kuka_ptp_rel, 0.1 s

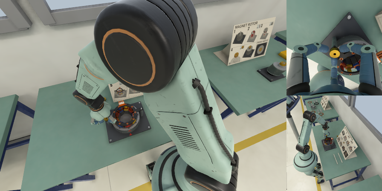R joints -41 27 114 -6 36 122, 339 291 98, 0 -1 -100, 24 -97 1, 30, tips 0 -24 132, 21 11 133, -19 11 132. Torso joints 317. Base. Camera 36 187 698, 53 -18 -83, -32 -95 0

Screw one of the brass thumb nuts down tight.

PTP_REL {A1 -0.04, A2 -0.06, A3 0.15, A4 -0.21, A5 -0.22, A6 -11.04}
GRIP(31.2)
SET_middle({middle_x -1.0, middle_y 0.5, middle_z 0.0})
